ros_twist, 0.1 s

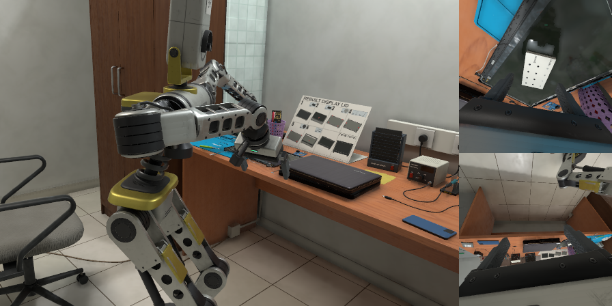R 327 -166 977, 17 55 -82, -96 29 0, 110. L 232 709 823, 32 -5 -95, 11 99 -1, 86. Base. Camera 389 -1160 1320, -15 95 -29, 98 17 4

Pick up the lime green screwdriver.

right_twist: {linear: {x: 0.000, y: 0.000, z: 0.000}, angular: {x: 0.00, y: 0.00, z: 0.00}}
right_gripper: {position: 0.110}
left_twist: {linear: {x: 0.000, y: 0.000, z: 0.086}, angular: {x: 0.00, y: 0.00, z: 0.00}}
left_gripper: {position: 0.086}
cmd_vel: {linear: {x: 0.000, y: 0.000}, angular: {z: 0.00}}
